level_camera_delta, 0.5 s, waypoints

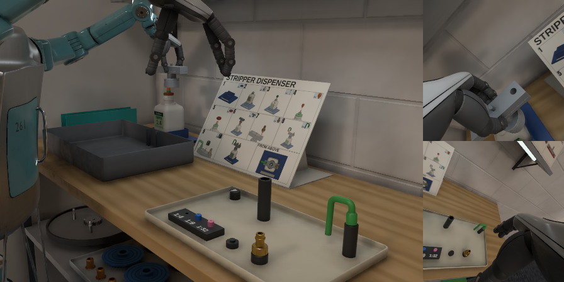R -36 47 694, 0 100 0, 100 0 10, 96, tips 15 -12 123, 21 106 124, 4 106 125. L -138 104 1513, 0 100 0, -70 0 -71, 28, tips 15 -25 124, 23 -69 125, 6 -69 125. Base. Camera 381, 0 23 97, 100 -1 0

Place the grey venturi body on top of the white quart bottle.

R499500500500500500500 L482497574509466494485t502476493i499511497m499513495 B500500500
